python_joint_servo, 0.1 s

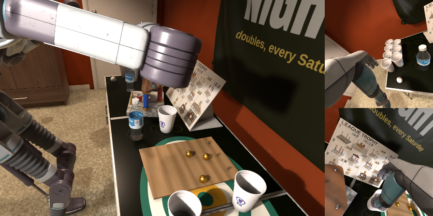R joints 102 32 -99 125 35 -95 105, 608 0 218, 5 -2 -100, 98 -17 6, 75, tips 21 12 153, 33 106 155, 9 110 154. L joints -15 31 62 143 48 -90 22, 314 581 284, 2 2 -100, -87 -50 -3, 119, tips 21 14 152, 30 -130 154, 6 -130 154. Torso joints 476. Base. Camera 333 -846 624, 26 81 -52, 96 -28 5
right.servo_j([1.783, 0.559, -1.721, 2.176, 0.611, -1.653, 1.825])
right.gripper.move(0.075)
right.move_thumb(0.021, 0.012, 0.153)
right.move_index(0.033, 0.106, 0.155)
right.move_middle(0.009, 0.110, 0.154)
left.servo_j([-0.259, 0.543, 1.080, 2.496, 0.834, -1.569, 0.376])
left.gripper.move(0.119)
left.move_thumb(0.021, 0.014, 0.152)
left.move_index(0.030, -0.130, 0.154)
left.move_middle(0.006, -0.130, 0.154)
torso.move(0.476)
base.move(0.000, 0.000, 0.000)

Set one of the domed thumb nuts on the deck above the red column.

right.servo_j([1.770, 0.735, -1.721, 2.220, 0.573, -1.505, 1.696])
right.gripper.move(0.056)
right.move_thumb(0.021, 0.023, 0.153)
right.move_index(0.033, 0.095, 0.155)
right.move_middle(0.009, 0.099, 0.154)
left.servo_j([-0.258, 0.546, 1.081, 2.496, 0.834, -1.573, 0.378])
torso.move(0.475)
